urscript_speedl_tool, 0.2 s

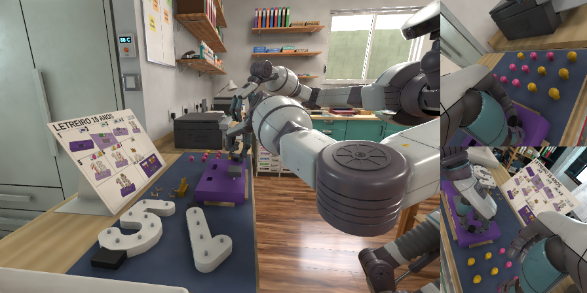R 112 137 1005, -1 100 0, -84 -1 -54, 40, tips 22 28 153, 34 88 155, 9 89 155. L 68 277 826, -6 100 0, 74 5 -67, 7, tips 22 -39 153, 23 -77 155, 9 -55 84. Base. Camera 354, 0 27 96, 100 0 0

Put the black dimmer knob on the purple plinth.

speedl(in_tool([0.000, 0.000, 0.000, 0.00, 0.00, 0.00]), a=5) # right
rq_move(170) # right
set_thumb([0.000, 0.000, 0.000]) # right
set_index([0.000, 0.000, 0.000]) # right
set_middle([0.000, 0.000, 0.000]) # right
speedl(in_tool([0.000, 0.000, 0.000, 0.00, 0.00, 0.00]), a=5) # left
rq_move(240) # left
set_thumb([-0.004, 0.021, 0.003]) # left
set_index([-0.001, -0.026, 0.004]) # left
set_middle([0.000, 0.000, 0.000]) # left
set_base([0.000, 0.000, 0.00])
